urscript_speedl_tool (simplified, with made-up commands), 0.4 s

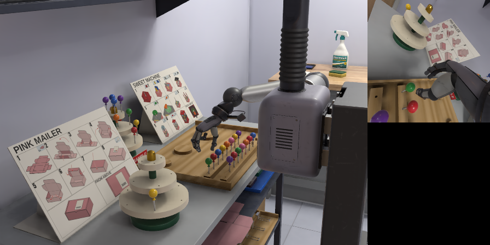R 57 550 1332, -8 99 -9, -95 -10 -31, 38, tips 13 14 104, 20 65 105, 5 64 105, -8 34 55. Base. Camera 676, -1 32 95, 100 3 0

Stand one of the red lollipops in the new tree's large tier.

speedl(in_tool([-0.042, -0.071, 0.030, 0.18, -0.12, 0.24]), a=5)
rq_move(135)
set_thumb([0.000, 0.000, 0.000])
set_index([0.000, 0.000, 0.000])
set_middle([0.000, 0.000, 0.000])
set_ring([0.000, 0.000, 0.000])
set_base([0.000, 0.000, 0.000])
